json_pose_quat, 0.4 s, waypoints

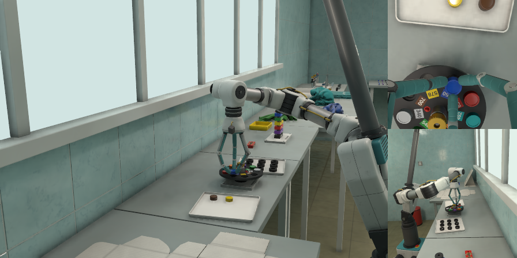R 553 -26 891, 0 -1 -100, 99 -16 0, 19, tips 0 -14 198, 14 8 199, -15 9 199. Base. Camera -80 1295 1361, 51 -84 -21, -86 -51 -2
{"arm": {"position": [0.553, -0.026, 0.891], "rotation": [0.002, 0.761, 0.649, -0.002], "gripper": 0.019, "thumb": [0.000, -0.014, 0.198], "index": [0.014, 0.008, 0.199], "middle": [-0.015, 0.009, 0.199]}, "base": [0.000, 0.000, 0.000]}

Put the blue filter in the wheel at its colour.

{"arm": {"position": [0.552, -0.026, 0.881], "rotation": [0.002, 0.761, 0.649, -0.001], "gripper": 0.005, "thumb": [0.000, -0.011, 0.197], "index": [0.008, 0.005, 0.197], "middle": [-0.010, 0.006, 0.197]}}
